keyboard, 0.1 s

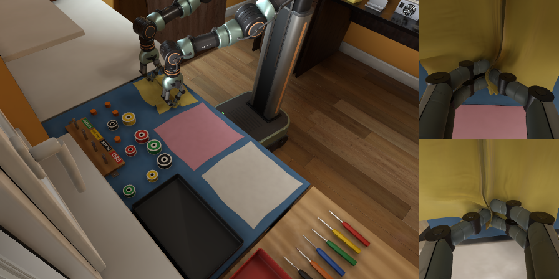R -216 822 1035, 3 100 0, -81 2 -59, 0, tips 0 -6 142, 12 9 144, -12 9 144. L -106 822 877, 0 100 0, 81 0 59, 0, tips 0 7 143, 12 -7 145, -12 -7 144. Base. Camera 837, 4 77 63, 100 -5 0

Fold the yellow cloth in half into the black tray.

R> r2 L> r2
